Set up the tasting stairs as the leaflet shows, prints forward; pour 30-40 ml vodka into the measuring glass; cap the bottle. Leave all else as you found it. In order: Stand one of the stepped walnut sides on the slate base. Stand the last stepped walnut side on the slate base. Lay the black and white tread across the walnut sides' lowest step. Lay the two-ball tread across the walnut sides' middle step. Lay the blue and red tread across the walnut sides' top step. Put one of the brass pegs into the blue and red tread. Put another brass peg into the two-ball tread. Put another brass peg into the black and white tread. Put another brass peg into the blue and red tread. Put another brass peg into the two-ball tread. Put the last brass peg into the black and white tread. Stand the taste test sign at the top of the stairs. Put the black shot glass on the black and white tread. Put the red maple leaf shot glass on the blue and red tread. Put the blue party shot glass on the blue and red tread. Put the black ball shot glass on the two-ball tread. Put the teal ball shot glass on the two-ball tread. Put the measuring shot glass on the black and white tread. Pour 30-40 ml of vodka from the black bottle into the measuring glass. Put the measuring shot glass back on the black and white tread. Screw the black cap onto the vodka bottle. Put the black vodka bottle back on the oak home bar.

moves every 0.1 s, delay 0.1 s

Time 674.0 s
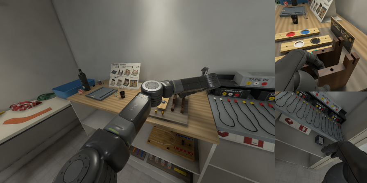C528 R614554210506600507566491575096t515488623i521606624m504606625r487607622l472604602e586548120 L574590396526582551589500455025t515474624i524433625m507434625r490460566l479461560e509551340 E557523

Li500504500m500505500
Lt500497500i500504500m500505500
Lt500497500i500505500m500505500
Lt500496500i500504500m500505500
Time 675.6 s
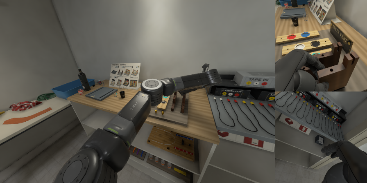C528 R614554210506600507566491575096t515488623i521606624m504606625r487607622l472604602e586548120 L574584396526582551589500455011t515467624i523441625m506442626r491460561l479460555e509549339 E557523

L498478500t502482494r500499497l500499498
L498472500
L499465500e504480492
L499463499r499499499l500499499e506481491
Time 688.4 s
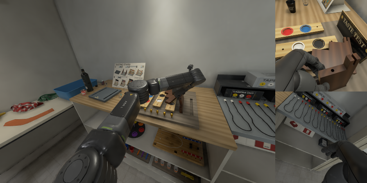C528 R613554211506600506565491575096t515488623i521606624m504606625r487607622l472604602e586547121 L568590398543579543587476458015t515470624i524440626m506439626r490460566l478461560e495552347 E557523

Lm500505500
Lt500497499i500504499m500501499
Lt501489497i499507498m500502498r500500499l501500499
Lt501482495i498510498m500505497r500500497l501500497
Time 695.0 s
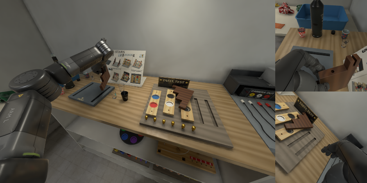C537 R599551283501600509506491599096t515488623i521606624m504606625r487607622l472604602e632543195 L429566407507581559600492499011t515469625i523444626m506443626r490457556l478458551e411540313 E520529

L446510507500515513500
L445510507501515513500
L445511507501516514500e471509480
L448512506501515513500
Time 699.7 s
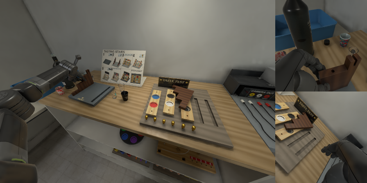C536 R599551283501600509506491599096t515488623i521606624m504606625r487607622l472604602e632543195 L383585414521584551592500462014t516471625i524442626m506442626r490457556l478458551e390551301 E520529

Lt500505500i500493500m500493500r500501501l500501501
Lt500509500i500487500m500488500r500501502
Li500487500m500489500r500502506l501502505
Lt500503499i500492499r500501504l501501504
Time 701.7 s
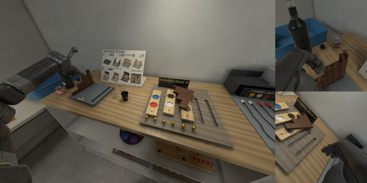C536 R599551283501600509506491599096t515488623i521606624m504606625r487607622l472604602e632543195 L392570401524586545582507444036t516479624i523428625m506428626r490460566l478461560e382549290 E520529

L537488462498524509500
L537488462498524509500
L538488462498524509500
L537488462498524509500
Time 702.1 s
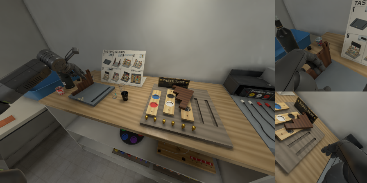C536 R599551283501600509506491599096t515488623i521606624m504606625r487607622l472604602e632543195 L407565385526590535558515420036t516479624i523428625m506428626r490460566l478461560e375553281 E520529

L537488462498524509500
L538488462498525509500
L538489462498525509500
L538489462498524509500
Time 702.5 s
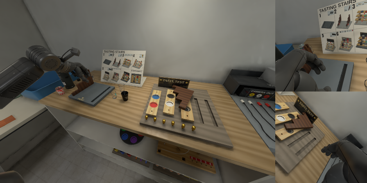C536 R599551283501600509506491599096t515488623i521606624m504606625r487607622l472604602e632543195 L422561369523594525525519405036t516479624i523428625m506428626r490460566l478461560e373554277 E520529

L537488462498524509500
L538488462498524509500
L538488463498524508500e505490506
L538488463498524508500e506488508
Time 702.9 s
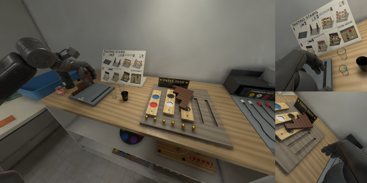C536 R599551283501600509506491599096t515488623i521606624m504606625r487607622l472604602e632543195 L437557353517597516489518402036t516479624i523428625m506428626r490460566l478461560e374553278 E520529

L538488462498524509500e508485511
L538489462498524509500e510483513
L536489464498522509500
L523493476499515505500
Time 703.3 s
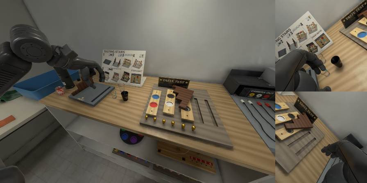C536 R599551283501600509506491599096t515488623i521606624m504606625r487607622l472604602e632543195 L453552338509599509456512411036t516479624i523428625m506428626r490460566l478461560e376547282 E520529

L509497491
hold
L499500501499500500500
hold
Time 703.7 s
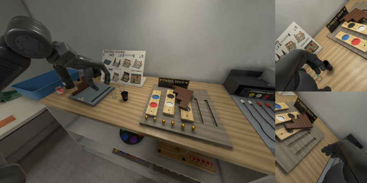C536 R599551283501600509506491599096t515488623i521606624m504606625r487607622l472604602e632544195 L458551332505600508444509418036t516479624i523428625m506428626r490460566l478461560e378544285 E520529

hold
hold
hold
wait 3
L500500500 B500503500
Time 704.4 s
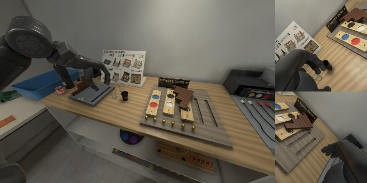C536 R599551283501600509506491599096t515488623i521606624m504606625r487607622l472604602e632544195 L458551332505600507444508418036t516479624i523428625m506428626r490460566l478461560e378544285 E520529

B502510500
L498500501 B503522500
B505534501
B506544501
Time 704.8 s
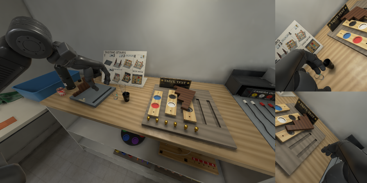C536 R599551283500600509506491599096t515488623i521606624m504606625r487607622l472604602e632544196 L458551332504600507444508418036t516479624i523428625m506428626r490460566l478461560e378544285 E520529

B508552501
B509558500
B509563501
B509565501
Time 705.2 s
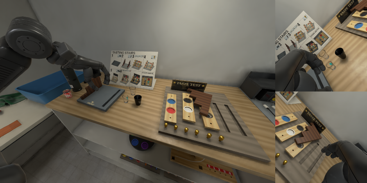C536 R599551283501600509506491599096t515488623i521606624m504606625r487607622l472604602e632543196 L458551332505600507444508418036t516479624i523428625m506428626r490460566l478461560e378544285 E520529

B510565501
B509561501
B508558501
B507551500
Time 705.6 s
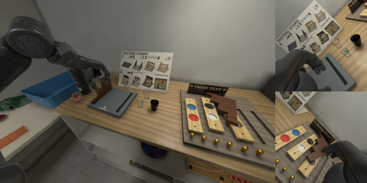C536 R599551283501600509506491599096t515488623i521606624m504606625r487607622l472604602e633544195 L458551332505600507444508418036t516479624i523428625m506428626r490460566l478461560e379544284 E520529

B507542500
B505532500
B503521501
B501510500
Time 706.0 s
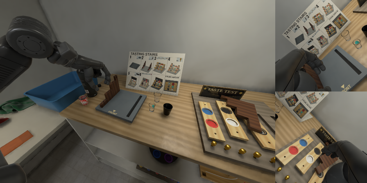C537 R600551283501600509506491599096t515488623i521606624m504606625r487607622l472604602e635544194 L459551332505600507444508418036t516479624i523428625m506428626r490460566l478461560e381544284 E520529

hold
hold
hold
hold
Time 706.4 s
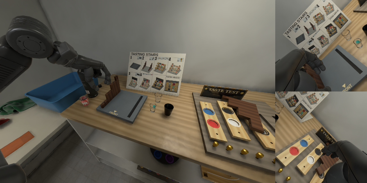C536 R600551283501600509506491599096t515488623i521606624m504606625r487607622l472604602e632544195 L458551332505600507444508418036t516479624i523428625m506428626r490460566l478461560e378544285 E520529

hold
hold
hold
hold
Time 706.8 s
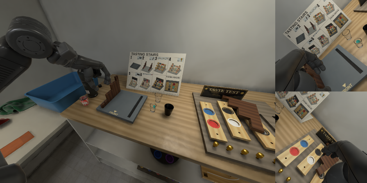C536 R599551283501600509506491599096t515488623i521606624m504606625r487607622l472604602e632543195 L458551332505600507444508418036t516479624i523428625m506428626r490460566l478461560e379544284 E520529

E493500
E472500
E444500
E425500
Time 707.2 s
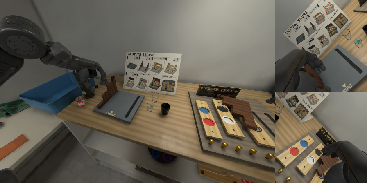C537 R596551289501600509500491600096t515488623i521606624m504606625r487607622l472604602e634543203 L452551330504600507449508415036t516479624i523428625m506428626r490460566l478461560e375544277 E517529

E428500
E452500
hold
hold
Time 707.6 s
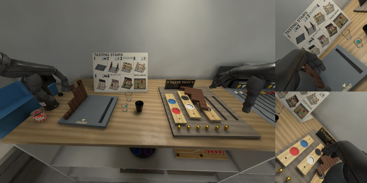C537 R575551312498600509474491596096t515488623i521606624m504606625r487607622l472604602e635543240 L426551313502600508473508404036t516479624i523428625m506428626r490460566l478461560e366544242 E501529

hold
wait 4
Rr500498500
Ri501500500m501500500r500475500l501490505
Ri502500500m502500500r501445484l504460505
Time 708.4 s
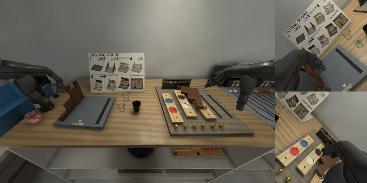C537 R574551313498600509472491596096t515488623i521606624m504606625r488605622l472604602e635543242 L425551312502600508475508404036t516479624i523428625m506428626r490460566l478461560e366544240 E500529

Rr502440459l507437484
Ri502500500r502460446l506447458
Rl503474457
Rl500496473
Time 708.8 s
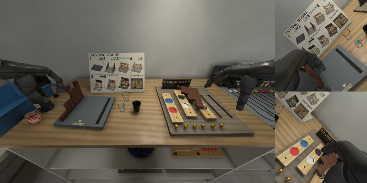C537 R574551313498600509472491596096t515488623i523606624m506606625r489540576l479538579e635543242 L425551312502600508475508404036t516479624i523428625m506428626r490460566l478461560e366544240 E500529

Rl500500492
R501501502500503500500t500503501i500495501m500497500r500500498l501500494
R504506511500512500500t500505501m500495500
R507511521499522501500
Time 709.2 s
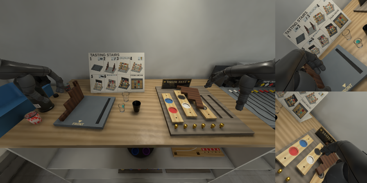C537 R574551314498600509476491597096t515489623i524603625m506605625r490540566l479538561e635543242 L425551312502600508475508404036t516479624i523428625m506428626r490460566l478461560e366544240 E500529

R508514526499528501500t500505501i500497500
R508513526499529501500t500501500i500499500m500498500
R509514525499528501500i500501500
R509513526500529501500e489488522
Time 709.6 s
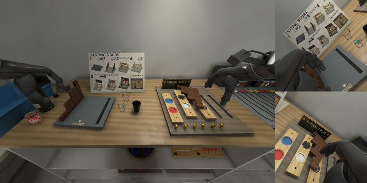C537 R578557324500600507514493599091t515494624i524599625m506601625r490540566l479539560e632540249 L425551312502600508475508404036t516479624i523428625m506428626r490460566l478461560e366544240 E500529

R509514525500528500500i500501500e487488524
R509513526500528500500e485488526
R509513525499528501500
R509514525499529501500
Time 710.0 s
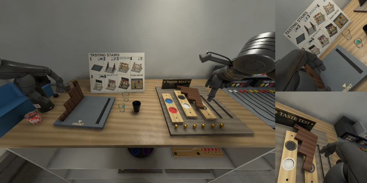C537 R582563335501600506552494585092t515493624i524601625m506600625r490540566l479539560e627536259 L425551312502600508475508404036t516479624i523428625m506428626r490460566l478461560e366544240 E500529

R509513525499528501500
R509514526499528501500
R509514525500528500500e476495529
R509514524500528500500
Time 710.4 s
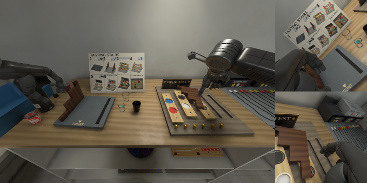C537 R585569346501600504582497557092t515493624i524601625m506600625r490540566l479539560e619534271 L425551312502600508475508404036t516479624i523428625m506428626r490460566l478461560e366544239 E500529

R509513524499528501500e473496527
R509513525499528501500e469496528
R509513525499528500500e465496528
R509513525500528501500e462499529
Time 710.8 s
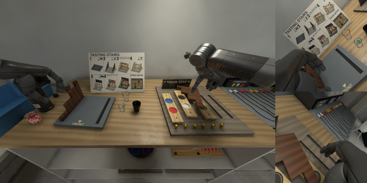C537 R589575356501600501598499519092t515493624i524601625m506600625r490540566l479539560e607532282 L425551312502600508475508404036t516479624i523428625m506428626r490460566l478461560e366544239 E500529

R510513525500528501500e458504530
R510513524500527500500
R508517520500523500500
R506518514500517500500
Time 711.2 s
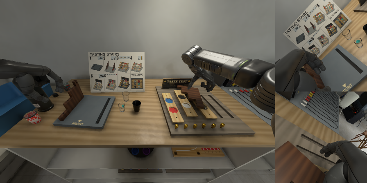C537 R592581367500600500598499480092t515493624i524601625m506600625r490540566l479539560e590533294 L425550311502600508475508404036t516479624i523428625m506428626r490460566l478461560e366543239 E500529

R504511507500510500500
R502502501
R502498498501500500500
R502499498
